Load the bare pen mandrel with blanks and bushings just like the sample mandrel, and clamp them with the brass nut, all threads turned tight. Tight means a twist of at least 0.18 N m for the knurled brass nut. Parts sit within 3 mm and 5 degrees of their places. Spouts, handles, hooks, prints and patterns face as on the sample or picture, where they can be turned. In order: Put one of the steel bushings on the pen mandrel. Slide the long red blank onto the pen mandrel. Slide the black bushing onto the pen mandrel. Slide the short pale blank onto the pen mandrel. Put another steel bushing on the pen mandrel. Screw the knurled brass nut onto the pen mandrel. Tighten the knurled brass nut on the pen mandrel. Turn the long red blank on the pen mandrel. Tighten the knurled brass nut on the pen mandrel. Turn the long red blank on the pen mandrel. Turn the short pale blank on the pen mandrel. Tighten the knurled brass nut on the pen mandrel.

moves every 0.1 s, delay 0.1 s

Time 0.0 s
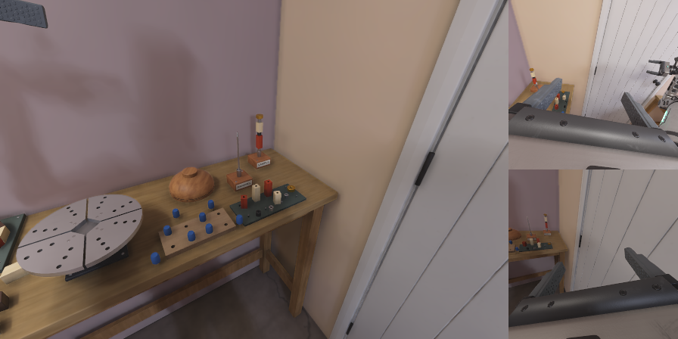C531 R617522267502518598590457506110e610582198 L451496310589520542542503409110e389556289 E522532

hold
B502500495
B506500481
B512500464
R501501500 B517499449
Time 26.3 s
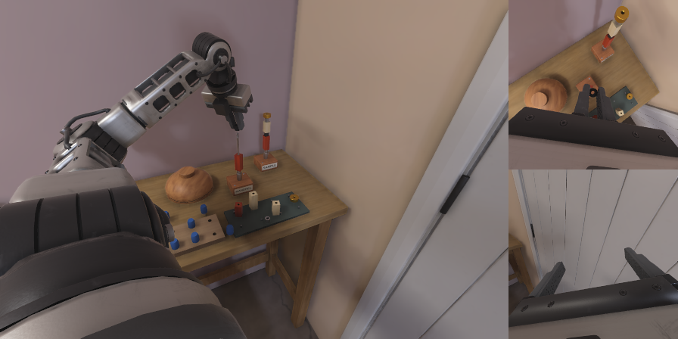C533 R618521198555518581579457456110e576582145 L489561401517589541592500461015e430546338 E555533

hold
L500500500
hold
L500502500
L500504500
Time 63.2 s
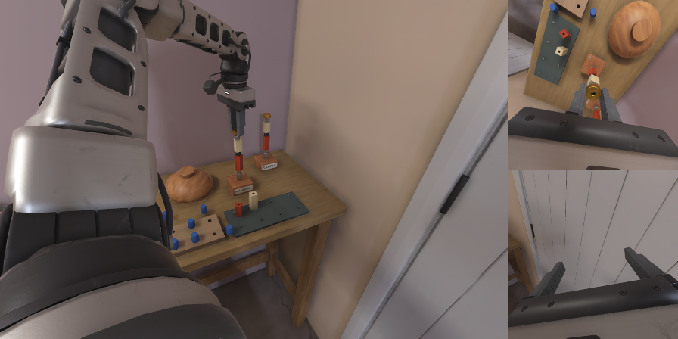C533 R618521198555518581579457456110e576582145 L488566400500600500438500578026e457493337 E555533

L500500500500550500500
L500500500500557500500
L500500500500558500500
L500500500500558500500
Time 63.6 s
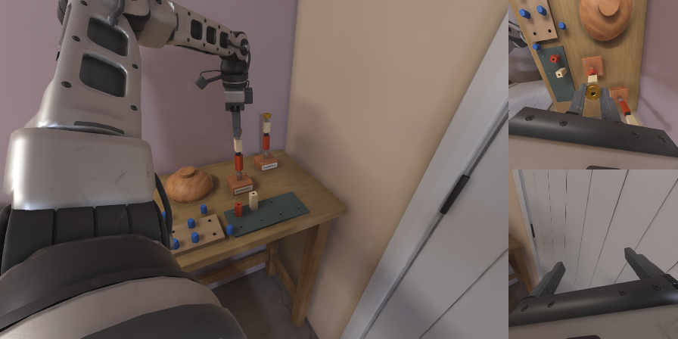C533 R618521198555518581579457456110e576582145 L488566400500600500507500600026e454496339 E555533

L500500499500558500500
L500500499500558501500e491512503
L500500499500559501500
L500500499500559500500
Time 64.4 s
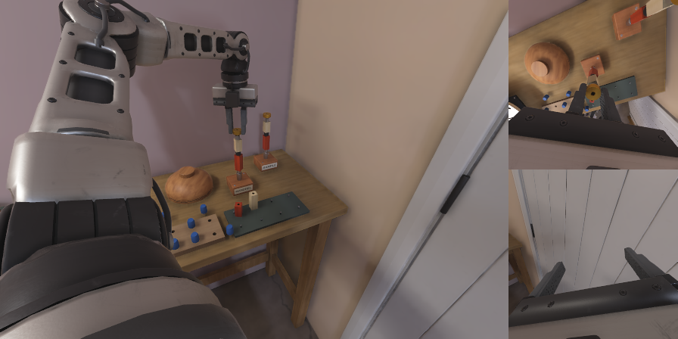C533 R618521198555518581579457456110e576581145 L488566401500600500597500474026e448505341 E555533

L499500499500558500500
L499500499500558500500
L499500499500559500500
L499500499500559500500
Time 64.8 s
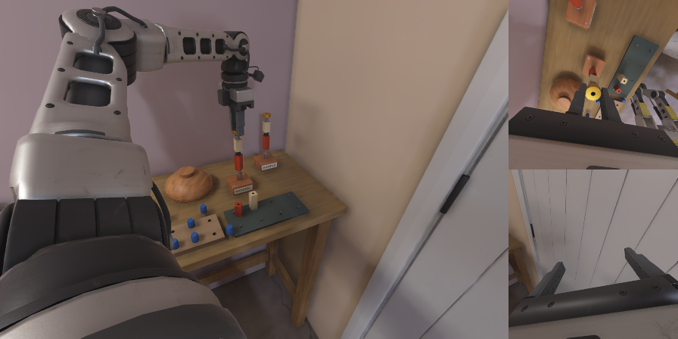C533 R618521198555518581579457456110e576581145 L488566400500600500542500409026e446508342 E555533

L499500499500558500500
L499500499500558500500
L499500500500558500500e497509502
L499500500500558500500
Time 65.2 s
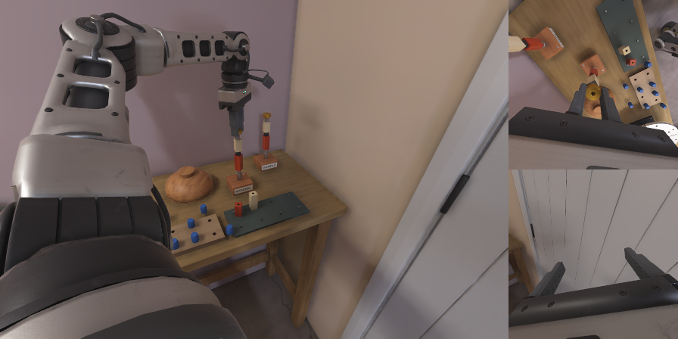C533 R618521198555518581579457456110e576581145 L488566400500600500456500410026e445510342 E555533

L499500500500558500500
L499500500500558500500
L499500500500558500500
L499500500500559500500
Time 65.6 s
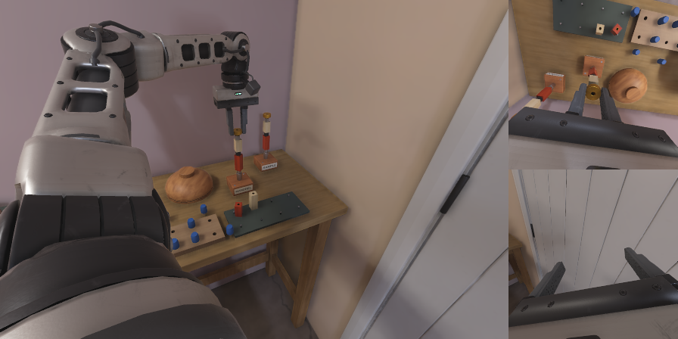C533 R618521198555518581579457456110e576581145 L488566400500600500403500476026e445512343 E555533

L499500500500550500500
L499500500500527500500
hold
hold
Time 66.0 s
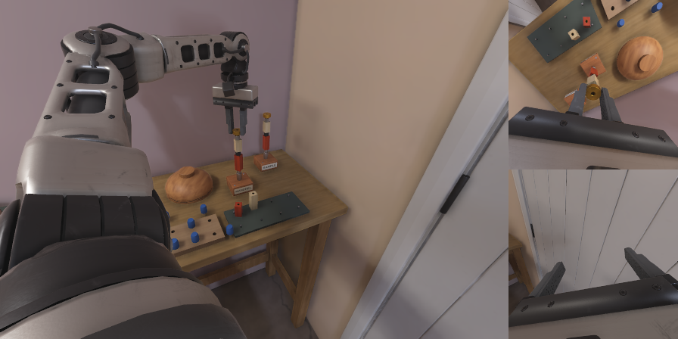C533 R618521198555518581579457456110e576581145 L488566400500600500405500532026e444513343 E555533

L500500500500500500513
hold
L500500500500499500500
L500500500
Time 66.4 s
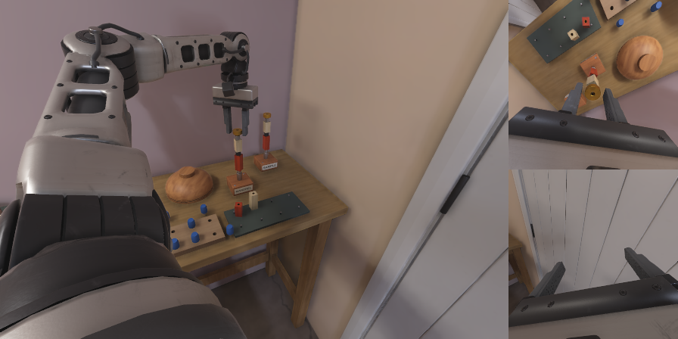C533 R618521198555518581579457456110e576581145 L488566400500600500405500533039e444513343 E555533

L500500500500498500500
L500500500500480500500
L500500500500457500500
L500500500500445500500e501499500
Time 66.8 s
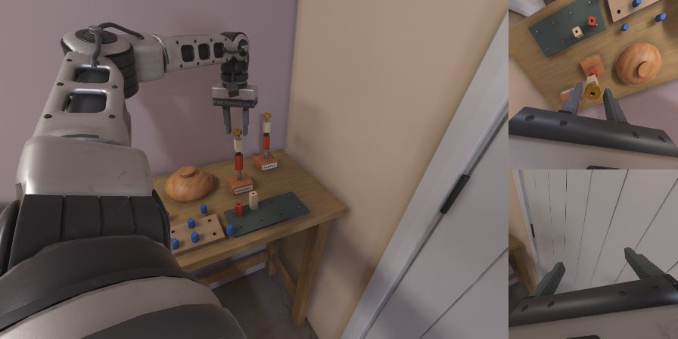C533 R618521198555518581579457456110e576581145 L488566400500600500401500511039e444513343 E555533

L500500500500442500500
L500500500500442500500
L500499500500442500500
L500499500500442500500
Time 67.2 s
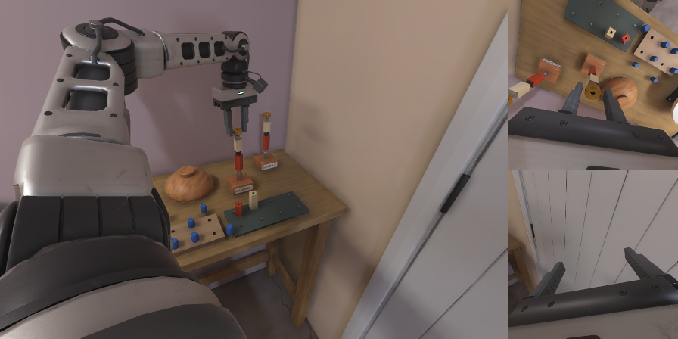C533 R618521198555518581579457456110e576581145 L488566400500600500427500431039e445511343 E555533

L500500500500442500500
L500500500500442500500e500499500
L500500500500442500500
L500501500500441500500
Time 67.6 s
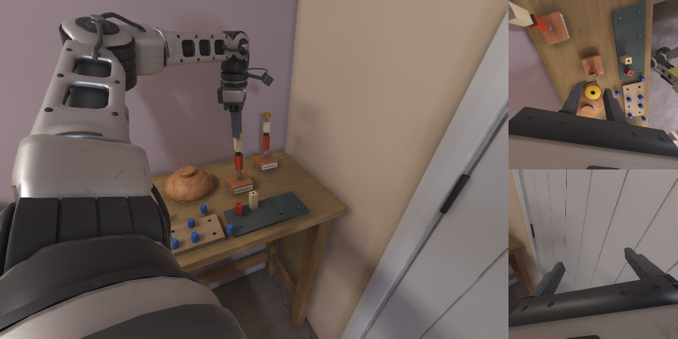C533 R618521198555518581579457456110e576581145 L488566400500600500506500400039e446510342 E555533

L500500500501441500500
L500499500501442500500
L500499500500442500500
L501500500499442500500
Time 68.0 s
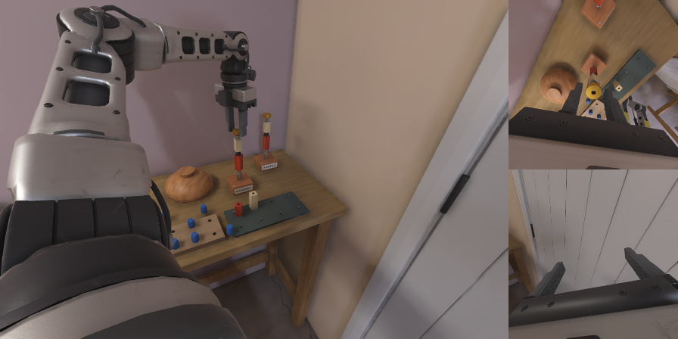C533 R618521198555518581579457456110e576581145 L488566400500600500581500441039e446507342 E555533

L500500500500442500500
L500500500500442500500
L500500500500442500500
L500500500500442500500
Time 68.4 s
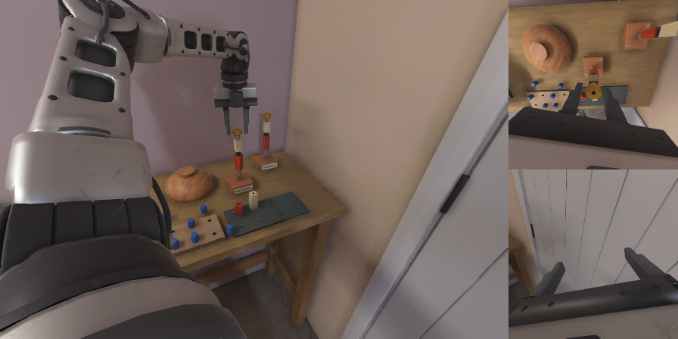C533 R618521198555518581579457456110e576581145 L488566400500600500597500525039e448503341 E555533

L500500500500442500500e505493498
L500499500500442500500
L500500500500442500500
L500500500500442500500
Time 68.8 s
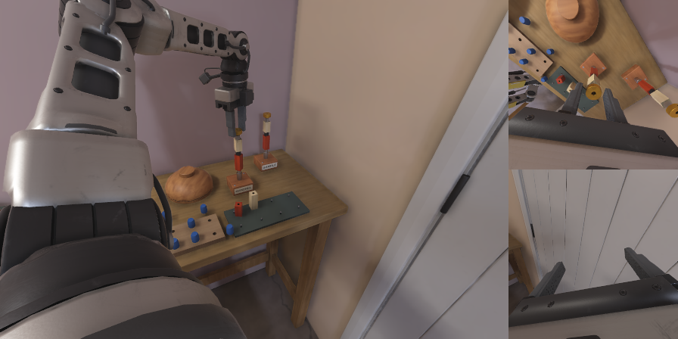C533 R618521198555518581579457456110e576581145 L488566400500600500543500591039e451500340 E555533

L500500500500442500500
L500500500500442500500
L500500500500443500500e510492498
L500500500500461500500
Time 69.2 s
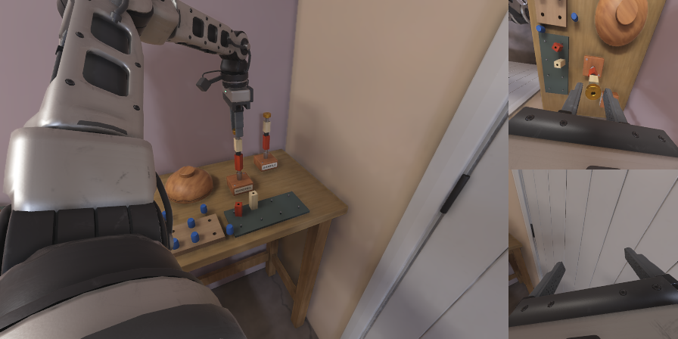C533 R618521198555518581579457456110e576581145 L488566400500600500458500591039e455495338 E555533

L500500500500485500500
hold
L500500500499500500500
hold
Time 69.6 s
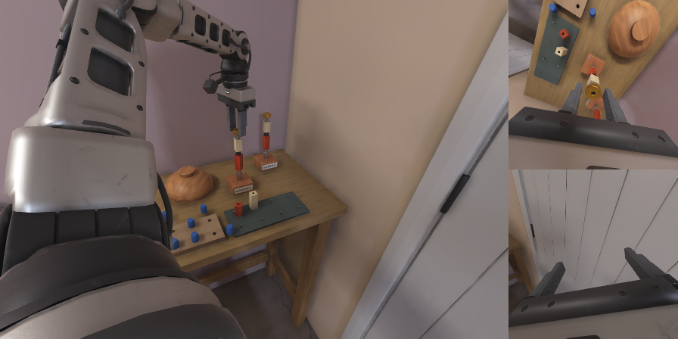C533 R618521198555518581579457456110e576581145 L488565400500600500437500578039e457494338 E555533

L500500500500500500500
hold
L500500500500500500481
L500500500
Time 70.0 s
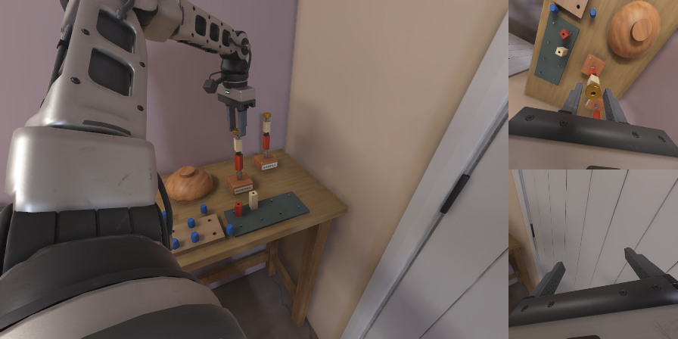C533 R618521198555518581579457456110e576581145 L488565400500600500437500578039e457494338 E555533

hold
hold
L500500500500502500500
L500500500500520500493
L500500500500543500500
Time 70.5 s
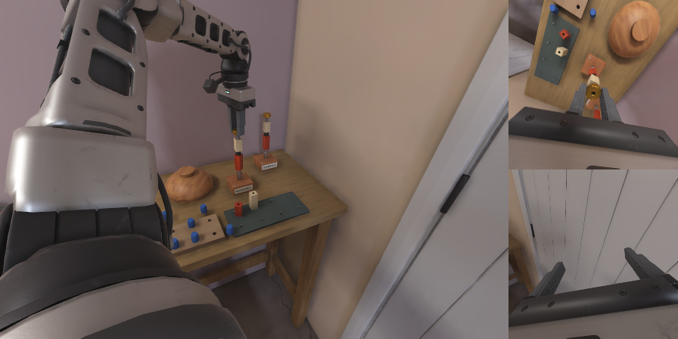C533 R618521198555518581579457456110e576581145 L488565400500600500438500578026e457494338 E555533

L500500500500555500500
L500500500500558500500
L500500500500558500500
L500500499500558500500
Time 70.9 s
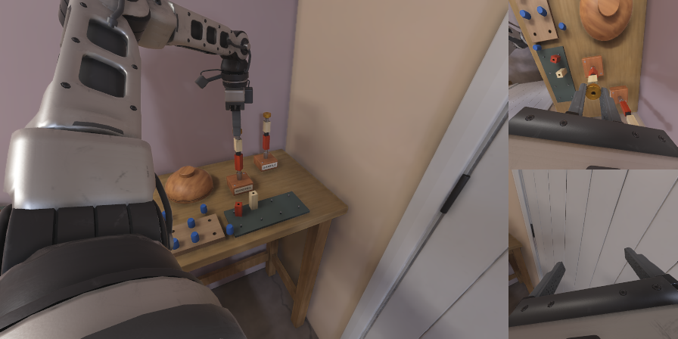C533 R618521198555518581579457456110e576581145 L488565400500600500508500600026e453497339 E555533

L500500499500558500500
L500500499500559500500
L500500499500559500500
L500500499500558500500
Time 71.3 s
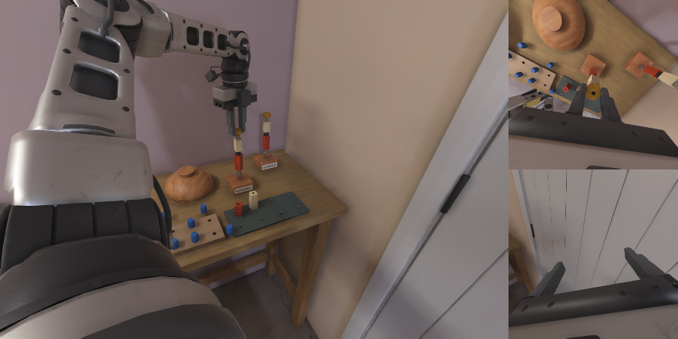C533 R618521198555518581579457456110e576581145 L488566400500600500582500558026e450501340 E555533

L500500499500558500500
L500500499500558500500
L499500499499558500500
L499500499499559500500
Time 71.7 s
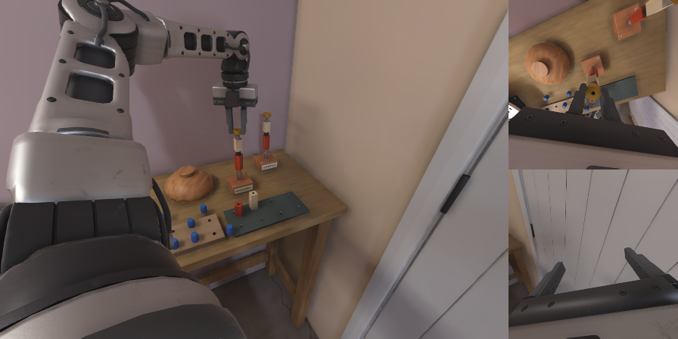C533 R618521198555518581579457456110e576581145 L488566401500600500597500474026e447505341 E555533

L499500499500559500500
L499500499500558500500e496509503
L499500499500558500500
L499500499500558500500
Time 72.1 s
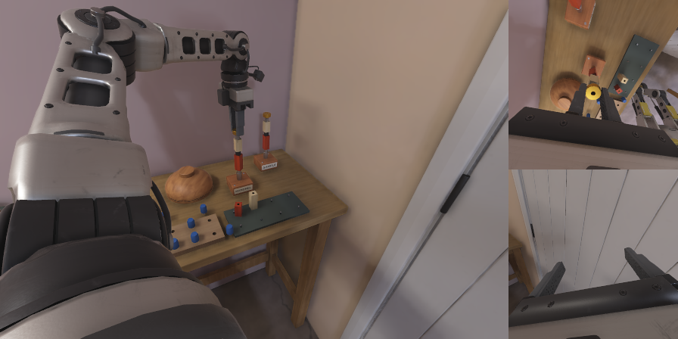C533 R618521198555518581579457456110e576581145 L488566400500600500541500409026e446508342 E555533

L499500499500558501500
L499500499500558501500
L499500500500558501500
L499500500500559501500
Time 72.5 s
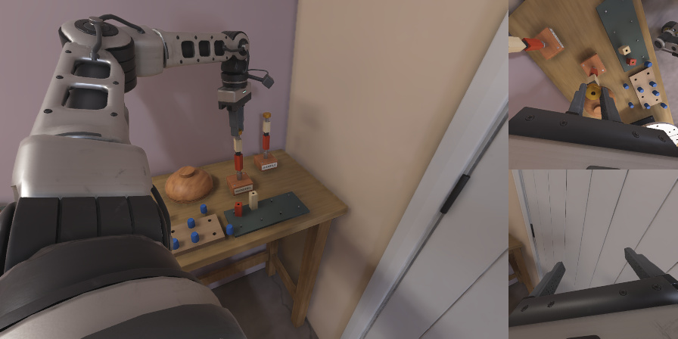C533 R618521198555518581579457456110e576581145 L488566400500600500456500410026e445510342 E555533

L499500500500559500500
L499500500500558500500e498507502
L499500500500558500500
L499500500500557500500
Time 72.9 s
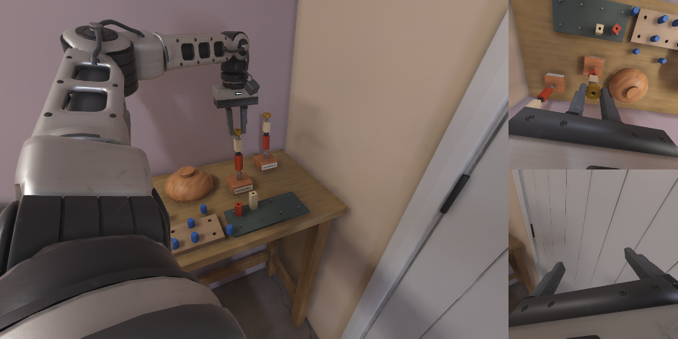C533 R618521198555518581579457456110e576581145 L488566400500600500403500477026e444513343 E555533

L499500500500539500500
L499500500500515500500
hold
hold
